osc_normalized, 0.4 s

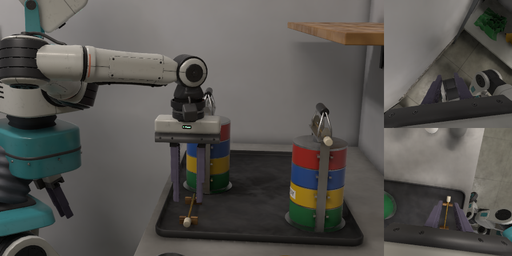R 98 -574 897, 0 0 -100, -64 77 0, 36. L 211 158 589, 29 -22 -93, -6 -98 21, 40. Base. Camera -541 -1242 1265, 68 70 -24, 72 -70 0

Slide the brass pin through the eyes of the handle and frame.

[-0.036, -0.018, -0.111, -0.001, 0.002, 0.008, 0.44, 0.000, 0.000, 0.000, 0.000, 0.000, 0.000, 0.38, 0.000, 0.000, 0.000]
